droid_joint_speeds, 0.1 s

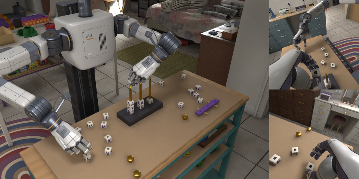R joints 79 80 -90 99 99 -38 18, 551 -373 883, -2 41 -91, 100 4 0, 35, tips 15 22 124, 24 72 125, 6 72 125, -10 40 66, -22 40 59. L joints 81 9 -59 68 108 -92 -21, 510 -64 1035, -41 0 -91, 0 100 0, 19, tips 15 -30 124, 23 -64 125, 6 -64 125, -10 -42 56, -22 -42 51. Torso joints 628. Base. Camera 1189 -668 1564, -63 56 -53, 67 74 -1

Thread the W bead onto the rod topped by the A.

[-0.05, 0.11, 0.02, -0.04, 0.01, 0.11, 0.06, 0.63, 0.000, 0.000, 0.000, 0.000, 0.000, 0.000, 0.000, 0.000, 0.000, 0.000, 0.000, 0.000, 0.000, 0.000, 0.000, 0.00, -0.01, 0.00, 0.01, -0.01, 0.00, 0.01, 0.96, 0.000, 0.000, 0.000, 0.000, 0.000, 0.000, 0.000, 0.000, 0.000, 0.000, 0.000, 0.000, 0.000, 0.000, 0.000, 0.000, 0.000, 0.000, 0.00]
